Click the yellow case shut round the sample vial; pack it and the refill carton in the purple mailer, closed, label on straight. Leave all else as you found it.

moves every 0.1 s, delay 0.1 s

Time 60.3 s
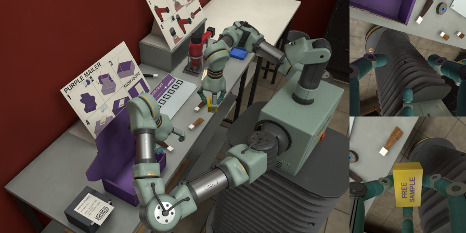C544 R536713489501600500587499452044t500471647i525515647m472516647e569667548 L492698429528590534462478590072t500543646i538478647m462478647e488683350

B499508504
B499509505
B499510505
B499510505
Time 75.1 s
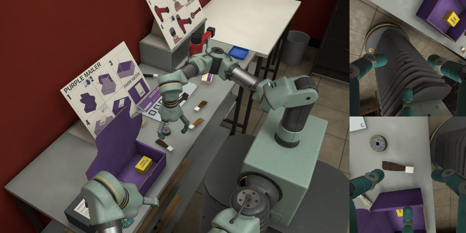C544 R498725470500600508532508405082t500451647i543525647m457524647e544676518 L471699366522590539447478582072t500543646i538478647m462478647e481683288

R546497565506510500500
R544498566507510501500
R542499567507510501500
R541500568507510501500
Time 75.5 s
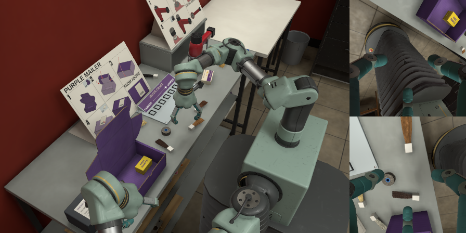C544 R511724490501599515522514403082t500451647i543525647m457524647e562674529 L471699366522590539447478582072t500543646i538478647m462478647e481683288

R539500569506510501500
R537502570506510500500
R535504571506510500500
R532505572506510500500
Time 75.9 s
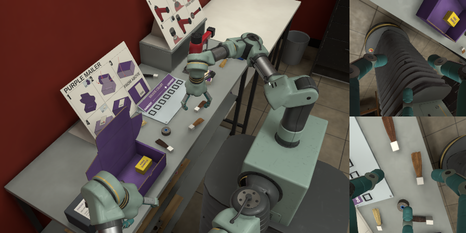C544 R523725511502598521511520403082t500451647i542525647m457524647e582673535 L471698366522590539447478582072t500543646i538478647m462478647e481683288

R531507573507510501500
R530507573507510501500
R529507574507510501500
R527508574506510501500
